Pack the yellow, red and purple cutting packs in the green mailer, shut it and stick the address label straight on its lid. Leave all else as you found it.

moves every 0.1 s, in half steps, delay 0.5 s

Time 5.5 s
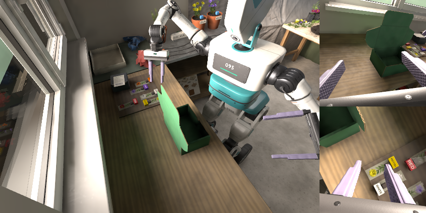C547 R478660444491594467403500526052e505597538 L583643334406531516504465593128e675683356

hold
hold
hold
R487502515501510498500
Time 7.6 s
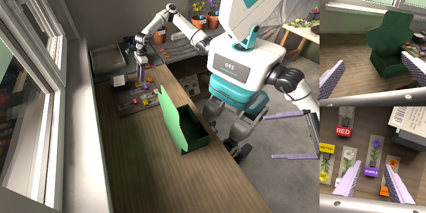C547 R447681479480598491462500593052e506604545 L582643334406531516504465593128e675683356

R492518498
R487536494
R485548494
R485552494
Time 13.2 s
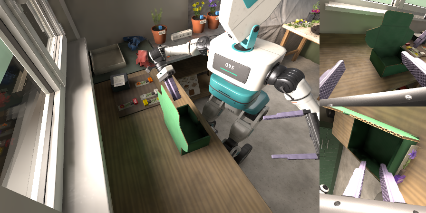C547 R507668413538567436459574554031e485659522 L583643334406531516504465593128e675683356

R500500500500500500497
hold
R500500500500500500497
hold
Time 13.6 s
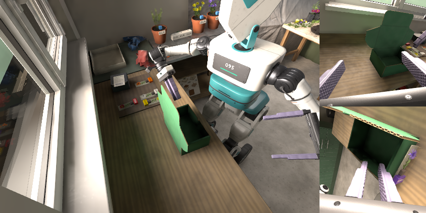C547 R507668413538567436459574554025e485659522 L583643334406531516504465593128e675683356

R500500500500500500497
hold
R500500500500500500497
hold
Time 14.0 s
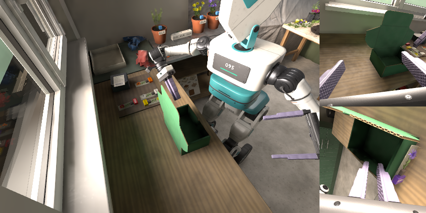C547 R507668413538567436459574554019e485659522 L583643334406531516504465593128e675683356

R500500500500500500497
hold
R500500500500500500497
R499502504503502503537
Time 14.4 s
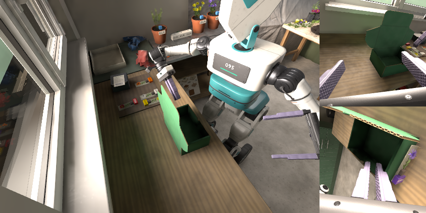C547 R507668413538567436459574554013e485659522 L583643334406531516504465593128e675683356

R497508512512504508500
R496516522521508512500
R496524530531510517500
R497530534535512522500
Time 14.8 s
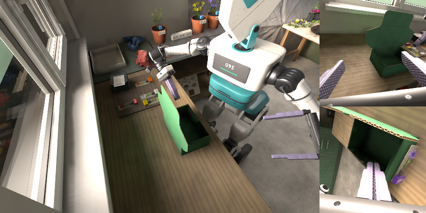C547 R507668413538567436459574554003e485659522 L583643334406531516504465593128e675683356

R496532536537514525500
R500536535538516527500
R505540528538516529500
R509542519535518531500e482468424
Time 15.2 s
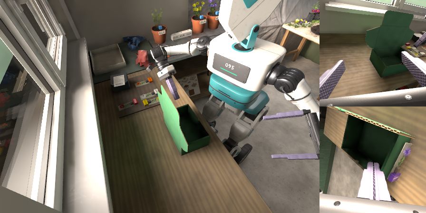C547 R506670416532574441458567561012e483657520 L582643334406531516504465593128e675683356

R512544508533518530500e484454415
R511542499527516528500e491454412
R508540494519514522500e500466427
R506538493513508514500e501474452
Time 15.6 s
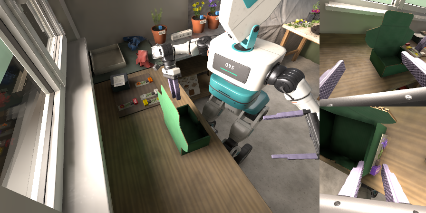C547 R506677423511592462456539581040e480652511 L582643334406531516504465593128e675683356

R504534495505504505500e501480482
R511522499e498480499
R523508506e501474498
R532502511e503470490
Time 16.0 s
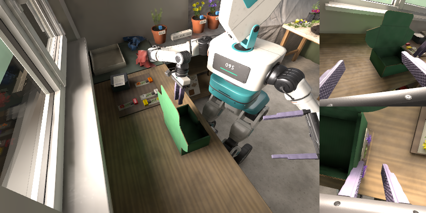C547 R508686425485598486462507592040e476644493 L583643334406531516504465593128e675683356

R536502514e503468488
R539502515e505474483
R537502515e503486482
R536502514
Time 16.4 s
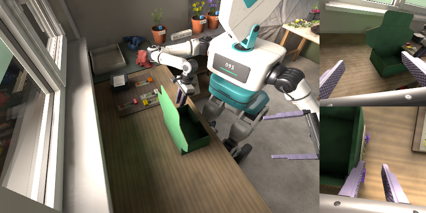C547 R509693425478597492466500594040e476639487 L582643334406531516504465593128e675683356

R532502513
R524494505
R515480492e505480481
R512478480e511464476
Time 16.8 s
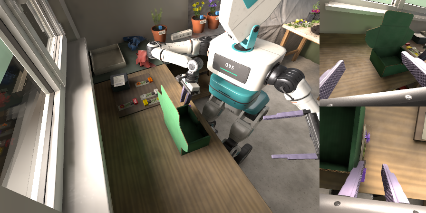C547 R517693427478597492466500594040e477632484 L583643334406531516504465593128e675683356

R514488471e513466468
R511496476
R505500489
hold
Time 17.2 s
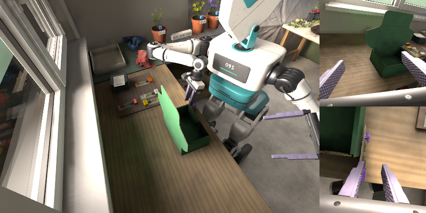C547 R524693430478597492466500594040e478631480 L583643334406531516504465593128e675683356

hold
hold
R498518499500500500497
R496534499
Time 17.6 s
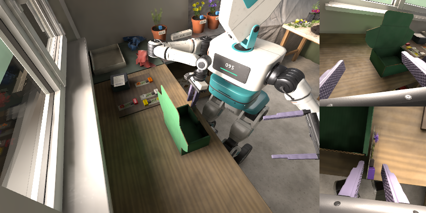C547 R526690425479597492466500594040e480625474 L583643334406531516504465593128e675683356

R494538498
R497534497500500500497
R499520498
R500506500500500500496
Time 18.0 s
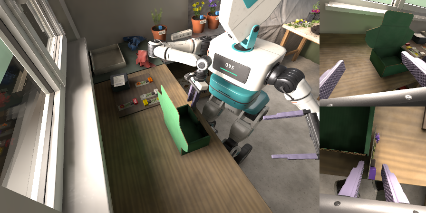C547 R526691424479597492466500594040e480625474 L583643334406531516504465593128e675683356

hold
R500500500500500500497
hold
R500500500500500500497
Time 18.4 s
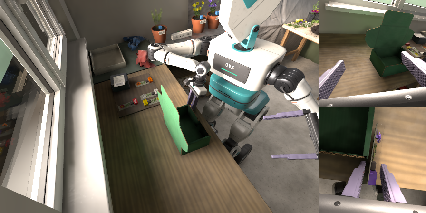C547 R525698424479597493466500594034e479630474 L583643334406531516504465593128e675683356

hold
R500500500500500500497
hold
R500500500500500500497
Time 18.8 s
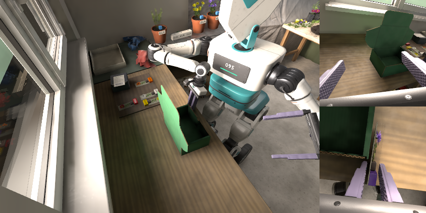C547 R525699424479597492466500594027e479630474 L583643334406531516504465593128e675683356

hold
R500500500500500500497
hold
R500500500500500500497
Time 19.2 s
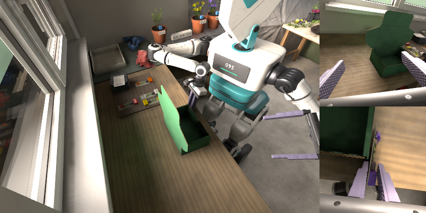C547 R525699424479597492466500594021e479630474 L583643334406531516504465593128e675683356

R500500500500500500497
hold
R500500500500500500497
hold
R500496500
R499478504
R496456507
R495436511
R493422510504500501500e506446516
R488418499515500506500e524414490
R482422483530500511500e544394460
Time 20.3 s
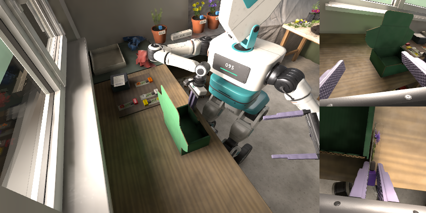C547 R525698424479597492466500594018e479630474 L583643334406531516504465593128e675683356

R473442455542500514500e567398423
R467466433545500517500e585420397
R469486427543500518500e591450389
R471500432539498517500e592476395
